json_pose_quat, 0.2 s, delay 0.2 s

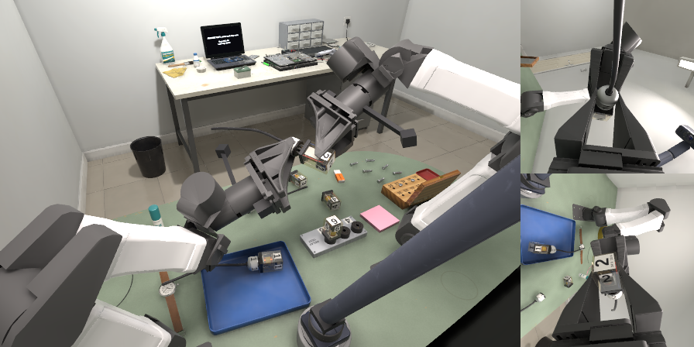R 155 -68 322, -12 89 -44, -30 39 87, 34. L 210 -30 325, -7 -93 36, -28 37 88, 31. Camera -203 212 611, 74 -33 -59, -42 -91 -2
{"right": {"position": [0.155, -0.068, 0.322], "rotation": [0.029, -0.162, 0.832, 0.530], "gripper": 0.034}, "left": {"position": [0.210, -0.030, 0.325], "rotation": [0.820, 0.553, -0.110, 0.100], "gripper": 0.031}}

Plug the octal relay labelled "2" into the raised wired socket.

{"right": {"position": [0.155, -0.067, 0.321], "rotation": [0.042, -0.162, 0.829, 0.533], "gripper": 0.024}, "left": {"gripper": 0.021}}
